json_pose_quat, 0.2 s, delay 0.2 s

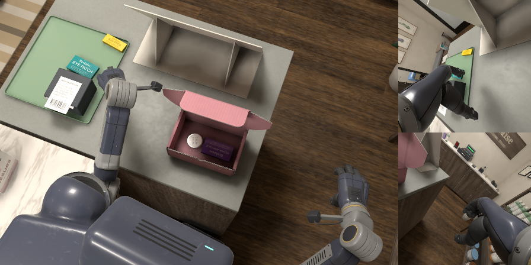R 455 -290 1031, 24 6 -97, 94 24 24, 60, tips 15 9 124, 21 84 125, 4 84 125, -12 85 122, -27 87 109. L 430 408 1001, -14 15 -98, -74 -68 0, 96, tips 15 12 123, 24 -106 124, 6 -107 125, -10 -40 66, -22 -39 59. Base. Camera 80 -52 2096, 30 15 -94, 46 -89 0
{"right": {"position": [0.455, -0.290, 1.031], "rotation": [0.075, 0.611, 0.782, 0.097], "gripper": 0.060, "thumb": [0.015, 0.009, 0.124], "index": [0.021, 0.084, 0.125], "middle": [0.004, 0.084, 0.125], "ring": [-0.012, 0.085, 0.122], "little": [-0.027, 0.087, 0.109]}, "left": {"position": [0.430, 0.408, 1.001], "rotation": [0.042, -0.910, 0.400, 0.098], "gripper": 0.096, "thumb": [0.015, 0.012, 0.123], "index": [0.024, -0.106, 0.124], "middle": [0.006, -0.107, 0.125], "ring": [-0.010, -0.040, 0.066], "little": [-0.022, -0.039, 0.059]}, "base": [0.000, 0.000, 0.000]}

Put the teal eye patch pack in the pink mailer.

{"right": {"rotation": [0.075, 0.611, 0.782, 0.096], "thumb": [0.015, 0.010, 0.124], "middle": [0.004, 0.085, 0.125]}, "left": {"position": [0.454, 0.484, 1.002], "rotation": [0.027, -0.959, 0.262, 0.101], "middle": [0.006, -0.106, 0.126], "little": [-0.021, -0.039, 0.059]}}
